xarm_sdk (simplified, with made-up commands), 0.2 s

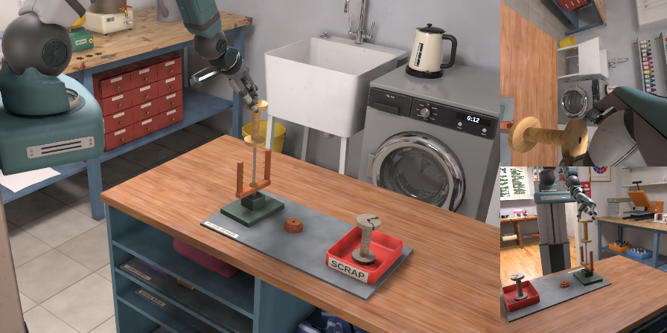R 609 183 329, 46 -31 -83, 56 83 0, 34, tips 15 12 124, 15 78 125, 6 45 63. Camera -129 -1059 867, 45 77 -45, 87 -49 3
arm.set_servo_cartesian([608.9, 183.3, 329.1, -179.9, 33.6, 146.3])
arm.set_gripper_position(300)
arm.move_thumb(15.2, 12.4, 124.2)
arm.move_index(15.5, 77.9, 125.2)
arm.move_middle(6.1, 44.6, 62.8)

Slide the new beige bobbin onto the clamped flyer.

arm.set_servo_cartesian([609.0, 182.5, 325.7, -179.9, 33.6, 146.3])
arm.set_gripper_position(167)
arm.move_thumb(16.1, 31.8, 121.3)
arm.move_index(17.3, 58.3, 121.2)
arm.move_middle(6.1, 44.7, 62.8)
